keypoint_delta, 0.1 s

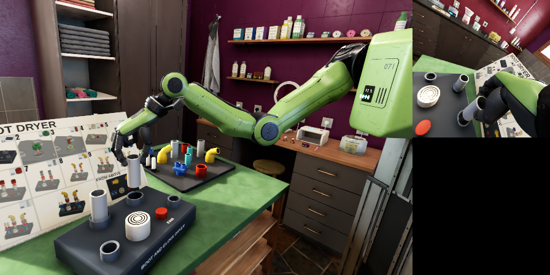R -174 243 546, 0 100 0, -95 0 -32, 26, tips 15 27 124, 24 68 125, 5 68 125, -10 43 56. Base. Camera 431, 2 30 96, 100 -7 0

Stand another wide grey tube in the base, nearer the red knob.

R500500502486500495514500504t502531488i498483495m500483493r500500500 B500500499
